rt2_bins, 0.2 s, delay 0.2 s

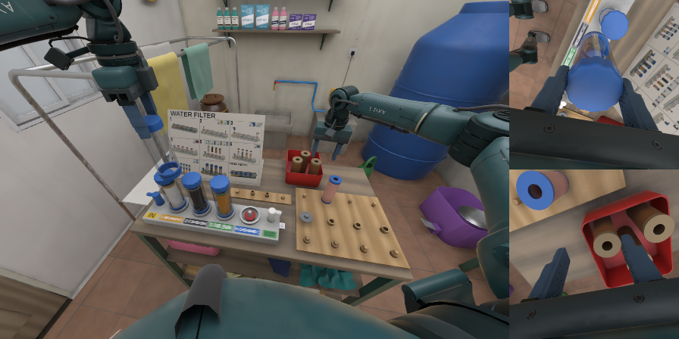R 549 -383 175, 1 0 -100, 49 87 1, 62. L 507 135 377, 0 0 -100, 99 -11 0, 57. Base. Head -13 42. Camera 111 -18 560, 72 -17 -67, -22 -98 0

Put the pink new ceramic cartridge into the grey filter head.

0 105 125 130 130 128 128 112 128 128 128 128 128 128 145 128 128 128 128 128
